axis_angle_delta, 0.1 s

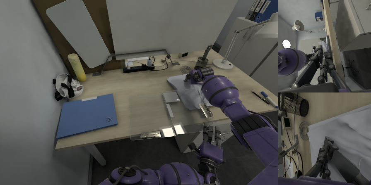R 774 -508 30, 63 -21 -75, -71 23 -67, 0. L 395 -435 31, 80 -60 3, 0 -5 -100, 1. Camera 180 -12 599, 68 -13 -72, -19 -98 0

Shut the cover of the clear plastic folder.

right position: -0.1 0.0 -2.6; rotation: 0.35 0.94 0.04 2.0
left position: -0.4 -0.1 -0.1; rotation: -0.09 0.52 -0.85 0.4; gripper: 0.0
